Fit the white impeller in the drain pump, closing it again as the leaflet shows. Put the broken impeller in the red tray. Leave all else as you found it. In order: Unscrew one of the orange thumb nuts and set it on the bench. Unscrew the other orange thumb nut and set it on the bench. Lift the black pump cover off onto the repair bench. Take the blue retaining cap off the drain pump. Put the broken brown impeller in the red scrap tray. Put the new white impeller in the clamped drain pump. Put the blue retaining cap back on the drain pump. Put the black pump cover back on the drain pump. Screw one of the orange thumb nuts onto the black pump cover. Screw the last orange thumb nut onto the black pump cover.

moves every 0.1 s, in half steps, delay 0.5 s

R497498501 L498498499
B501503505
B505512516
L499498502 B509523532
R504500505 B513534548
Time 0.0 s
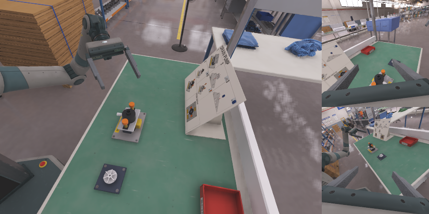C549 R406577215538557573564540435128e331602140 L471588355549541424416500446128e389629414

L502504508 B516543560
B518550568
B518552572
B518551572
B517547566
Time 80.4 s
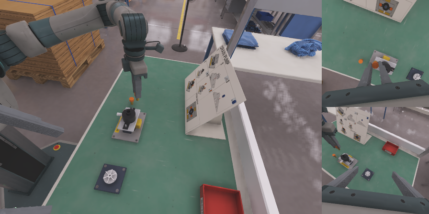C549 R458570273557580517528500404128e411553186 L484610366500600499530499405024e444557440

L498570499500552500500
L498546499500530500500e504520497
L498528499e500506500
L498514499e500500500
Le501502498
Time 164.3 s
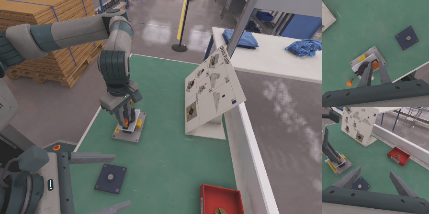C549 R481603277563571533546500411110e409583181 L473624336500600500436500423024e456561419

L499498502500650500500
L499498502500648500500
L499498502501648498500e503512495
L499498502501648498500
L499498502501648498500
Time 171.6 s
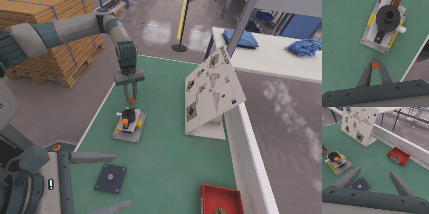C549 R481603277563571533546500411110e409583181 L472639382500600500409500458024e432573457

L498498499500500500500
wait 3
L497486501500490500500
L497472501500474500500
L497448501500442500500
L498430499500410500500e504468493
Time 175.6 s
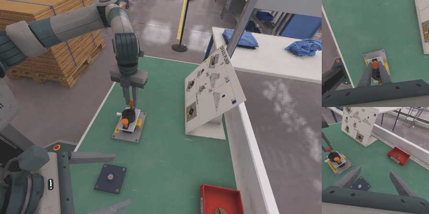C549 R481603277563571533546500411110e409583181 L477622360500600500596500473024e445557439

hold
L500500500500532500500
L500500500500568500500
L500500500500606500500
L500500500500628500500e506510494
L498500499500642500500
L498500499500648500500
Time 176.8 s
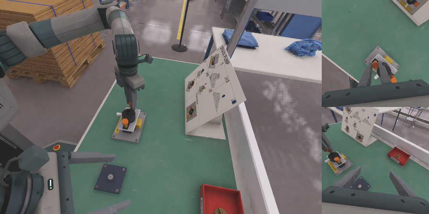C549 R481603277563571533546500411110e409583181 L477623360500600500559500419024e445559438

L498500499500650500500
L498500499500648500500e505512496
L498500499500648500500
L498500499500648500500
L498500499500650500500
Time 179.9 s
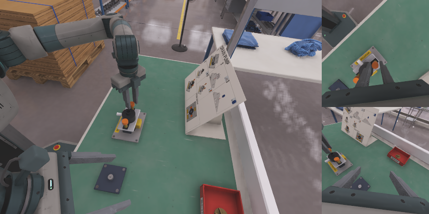C549 R481603277563571533546500411110e409583181 L477624360500600500561500580032e447570438

L496498500500352500500e499486497
L497498501500352500500
L497498501500350500500
L498496499501350498500
L498498499501352498500
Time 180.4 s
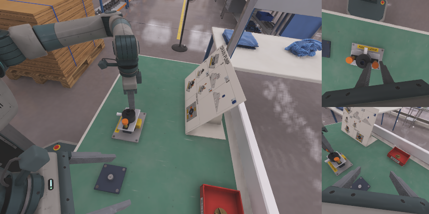C549 R482603277563571533546500411110e409583181 L477624360500600500471500596032e447568438

L498498499501352498500e501490498
L498498499498352499500
L497496501498352499500
L497498501500352500500e498486499
L497498501500352500500
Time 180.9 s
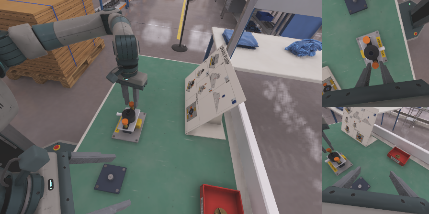C549 R481603277563571533546500411110e409583181 L477624360500600500402500522032e447566438

L498498499500352500500
L498498499500350500500
L497498501500350500500e498486499
L499498502501352498500
L497498501501352498500
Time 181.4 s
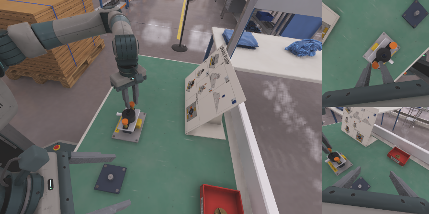C549 R481603277563571533546500411110e409583181 L477623360500600500432500427032e446564439

L498496499500354500500
L498498499500366500500e500486496
L497498501500384500500
L497498501500416500500
L498498499500448500500
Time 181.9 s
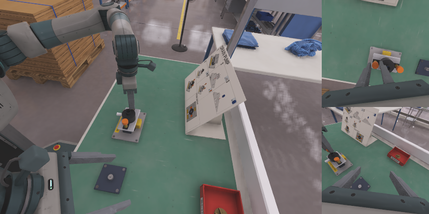C549 R481603277563571533546500411110e409583181 L477624360500600500529500404032e445561439

L498498499500474500500
hold
hold
L497498501500500500488
hold
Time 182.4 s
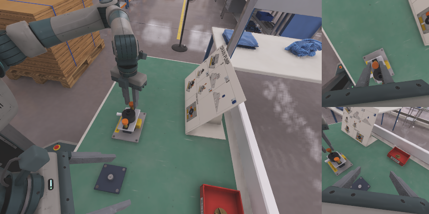C549 R481603277563571533546500411110e409583181 L477623360500600500593500463032e445558439

L499498502500500500493
hold
hold
hold
L499498502500532500500
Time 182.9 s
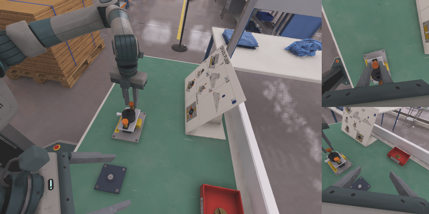C549 R481603277563571533546500411110e409583181 L477623360500600500596500474024e445558439

L499498502500568500500
L499498502500606500500
L499498502500628500500e505510496
L499498502501642498500
L500498500501648498500
L500498500501648498500
L500498500500648500500
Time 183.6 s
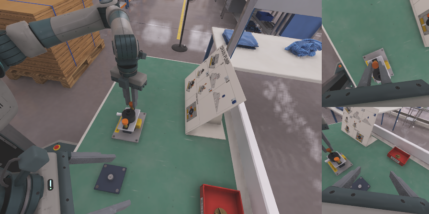C549 R481603277563571533546500411110e409583181 L477623360500600500589500454024e445558439

L500498500500648500500e505512496
L500498500500650500500
L500498500500650500500
L500498500500648500500
L498498499500648500500e503512499
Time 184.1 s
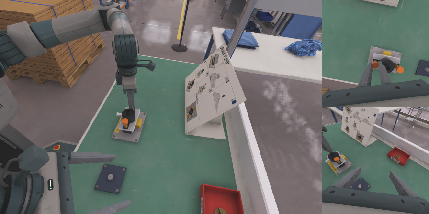C549 R481603277563571533546500411110e409583181 L477623360500600500510500401024e446561439

L498498499500648500500
L498498499500648500500
L498498499500648500500e503512499
L498498499500650500500
L498498499500650500500
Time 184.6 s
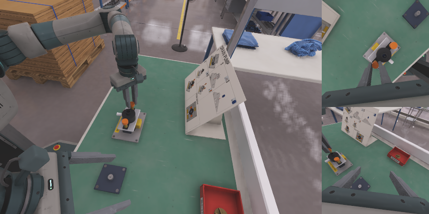C549 R481603277563571533546500411110e409583181 L477623360500600500419500441024e446564439

L498498499500650500500e503512499
L498498499500648500500
L498498499500648500500
L498500499500648500500
L498500499502648501500e504508493
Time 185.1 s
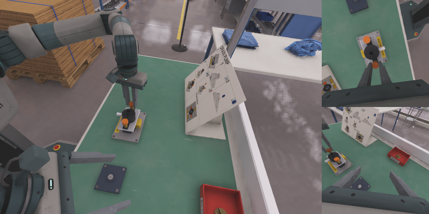C549 R481603277563571533546500411110e409583181 L477624360500600500409500541024e447566438

L498500499502646501500
L497500501502634501500
L497498501500618500500
L497498501500584500500
L497498501500552500510
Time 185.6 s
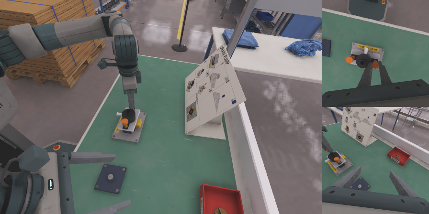C549 R481603277563571533546500411110e409583181 L477624360501600500489500599024e447568438

L497498501500526500509
hold
hold
hold
hold
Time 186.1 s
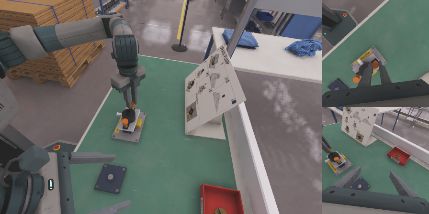C549 R481603277563571533546500411110e409583181 L477624360500600500566500575026e447570438

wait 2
L498498499500466500500
L498498499500432500500e502492497
L498498499500394500500
L498498499500372500500
L497500501500358500500
L497498501500354500500e499486497
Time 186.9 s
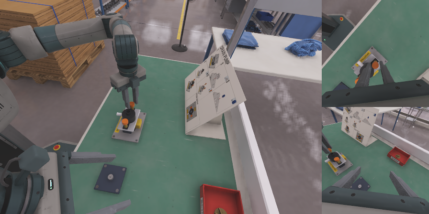C549 R481603277563571533546500411110e409583181 L477624360500600500571500570033e447571438

L497498501500352500500
L498498499500352500500
L498498499500352500500
L500498500500352500500
L499498502500352500500e499490502
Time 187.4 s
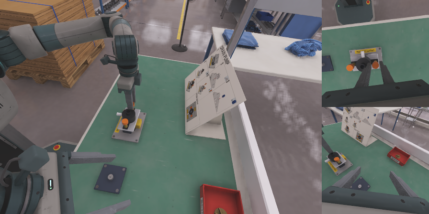C549 R481603277563571533546500411110e409583181 L477624360500600500501500600033e447569438

L497498501501350498500
L497498501501350498500
L498498499499352497500
L498498499498352499500e498488499
L498498499498352499500
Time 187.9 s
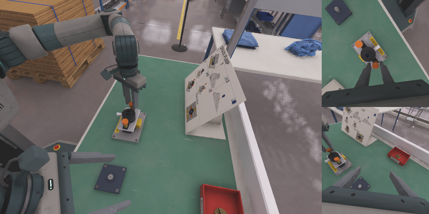C549 R481603277563571533546500411110e409583181 L477624360500600500414500551033e447567438

L497498501500352500500
L497498501500352500500
L498498499500352500500e500486496
L498498499500352500500
L497498501501352498500
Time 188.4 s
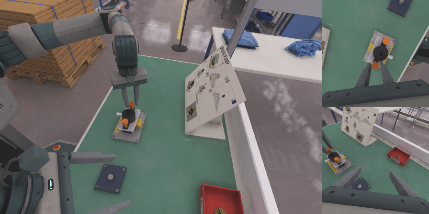C549 R481603277563571533546500411110e409583181 L477624360500600500413500451033e446565438

L497498501501350498500
L497498501501350498500
L500498500498354499500e499486497
L498498499498366499500
L497498501500384500500
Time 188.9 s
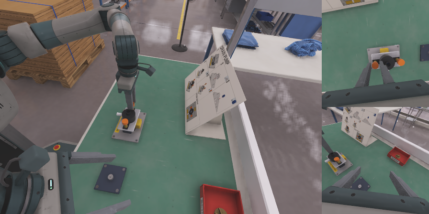C549 R481603277563571533546500411110e409583181 L477624360500600500498500400033e446562438

L497498501500416500500
L498498499500448500500
L498498499500474500500
hold
hold
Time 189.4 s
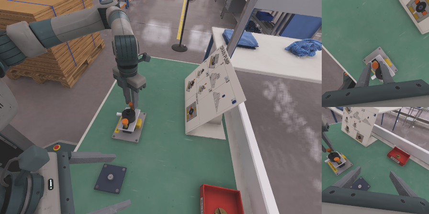C549 R481602277563571533546500411110e409583181 L477624360500600500584500445033e445559439

L497498501500500500487
hold
hold
hold
L499498502500500500493
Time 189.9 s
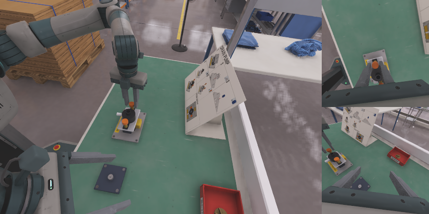C549 R481603277563571533546500411110e409583181 L477624360500600500597500474033e445558439

L499498502500500500504
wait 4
L500498500500534500500
L500498500500568500500
L500498500500606500500e505510496
L500498500500628500500
L500498500500642500500
L500498500500648500500
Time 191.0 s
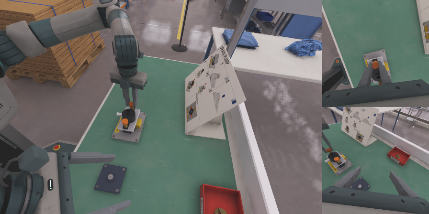C549 R481603277563571533546500411110e409583181 L477624360500600500596500474024e445558439

L500498500500650500500e505512496
L500498500500650500500
L500498500500650500500
L500498500500650500500
L500498500500650500500e505512496
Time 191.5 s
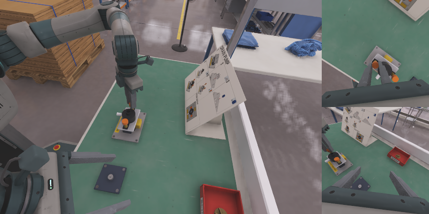C549 R481603277563571533546500411110e409583181 L477624360500600500550500414024e446560439

L500498500500650500500
L500498500500650500500
L499498497500650500500
L499498497500650500500e505514496
L499498497500650500500
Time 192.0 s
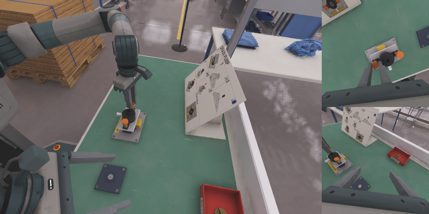C549 R481603277563571533546500411110e409583181 L477624360500600500450500413024e446563439

L499498497499650502500
L498498499499650502500e503512499
L498498499499650502500
L498498499500650500500
L498498499500650500500e504508493
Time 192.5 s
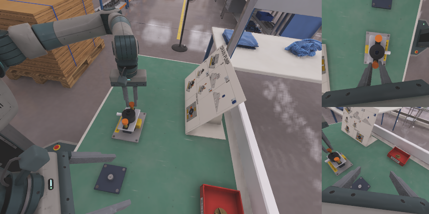C549 R481603277563571533546500411110e409583181 L477624360500600501400500499024e447565438

L498498499500648500500
L498498499500648500500
L498498499502646501500
L498498499502636501500e505510496
L498498499502618501500
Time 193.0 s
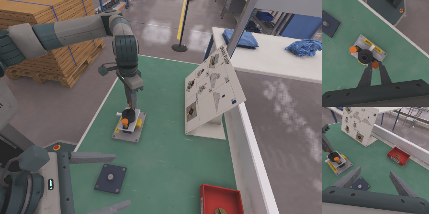C549 R481603277563571533546500411110e409583181 L477624360500600500450500586024e447568438

L498498499500584500500
L497498501500552500510
L497498501500524500508
L497498501500510500500
hold
